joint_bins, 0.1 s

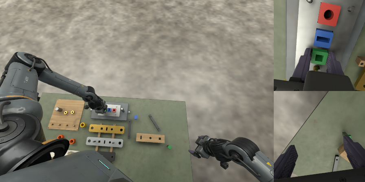R joints 85 58 -120 117 -59 -18 65, 350 -300 212, 0 0 -100, -98 18 0, 94. L joints 54 64 -123 107 -27 -30 59, 211 354 52, 0 -1 -100, -86 -50 0, 35. Torso joints 613. Base. Camera 206 31 941, 30 20 -93, 56 -83 0

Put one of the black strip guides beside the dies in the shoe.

128 128 128 128 128 128 128 255 132 133 129 137 121 125 126 122 128 128 128 128
